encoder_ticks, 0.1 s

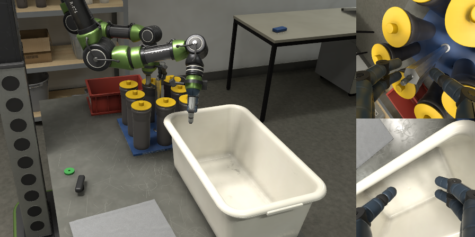R joints 25 14 90 -41 -101 -99, 478 -481 333, -1 0 -100, 43 90 0, 61, tips 0 -39 145, 12 39 147, -12 38 146. L joints -41 15 79 10 -97 77, 486 -66 273, 41 29 -86, -71 -49 -50, 43, tips 0 31 145, 12 -30 146, -12 -30 146. Torso joints 844. Base. Camera -24 -1627 1038, 32 80 -50, 94 -35 4
2328,2209,3071,1583,894,922,61,0,-39,145,12,39,147,-12,38,146,1581,2221,2949,2157,948,2921,43,0,31,145,12,-30,146,-12,-30,146,844,0,0,2048

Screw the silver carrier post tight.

2328,2209,3072,1583,894,922,61,0,-39,145,12,39,147,-12,39,146,1585,2285,2859,2158,1044,3319,44,0,31,145,12,-30,146,-12,-30,146,844,0,0,2048
